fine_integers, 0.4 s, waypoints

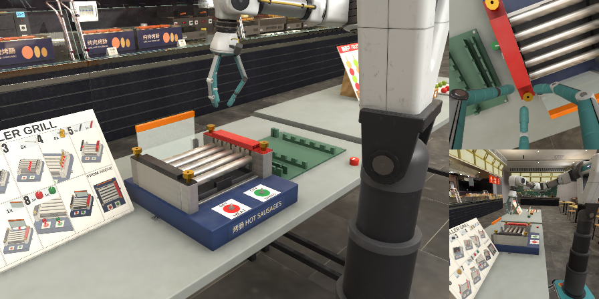R 566 -258 1025, 9 4 -99, 84 53 10, 37, tips 0 -25 199, 21 12 200, -21 12 199. Base. Camera -140 641 1326, 57 -73 -37, -80 -61 -2
56643,-25849,102470,14903,26962,1253,3668,0,-2498,19947,2127,1214,19967,-2147,1230,19927,0,0,0

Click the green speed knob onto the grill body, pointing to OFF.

47612,-32124,94673,5467,30503,2405,3675,0,-2504,19944,2138,1211,19962,-2153,1239,19921,-8,10,-1
